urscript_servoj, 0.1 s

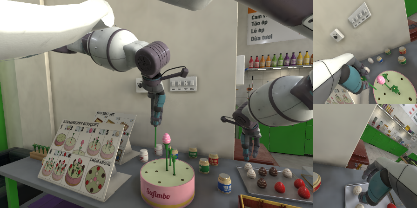R joints 94 49 -101 74 50 -51 74, 866 -444 88, 1 1 -100, 88 -48 0, 45, tips 21 25 153, 34 90 155, 9 91 155. L joints 118 16 -107 118 65 -98 123, 576 -72 295, 1 9 -100, -93 -37 -4, 1, tips 21 -49 153, 33 -70 154, 9 -71 154. Torso joints 532. Base. Camera 34 -296 417, 92 37 -9, 37 -93 -2
servoj([1.6347, 0.8622, -1.7691, 1.2862, 0.8691, -0.8949, 1.2981]) # right
rq_move(159) # right
set_thumb([0.021, 0.025, 0.153]) # right
set_index([0.034, 0.090, 0.155]) # right
set_middle([0.009, 0.091, 0.155]) # right
servoj([2.0647, 0.2745, -1.8632, 2.0600, 1.1288, -1.7065, 2.1443]) # left
rq_move(253) # left
set_thumb([0.021, -0.049, 0.153]) # left
set_index([0.033, -0.070, 0.154]) # left
set_middle([0.009, -0.071, 0.154]) # left
set_torso([0.532])
set_base([0.000, 0.000, 0.0000])

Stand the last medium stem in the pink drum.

servoj([1.6313, 0.8615, -1.7703, 1.2844, 0.8696, -0.8932, 1.2980]) # right
set_thumb([0.021, 0.026, 0.153]) # right
set_index([0.033, 0.091, 0.155]) # right
servoj([1.9896, 0.2566, -1.9252, 2.0447, 1.0438, -1.6774, 2.1969]) # left
rq_move(255) # left
set_thumb([0.022, -0.062, 0.148]) # left
set_index([0.032, -0.063, 0.152]) # left
set_middle([0.008, -0.064, 0.150]) # left
set_torso([0.533])
set_base([0.000, 0.000, -0.0003])
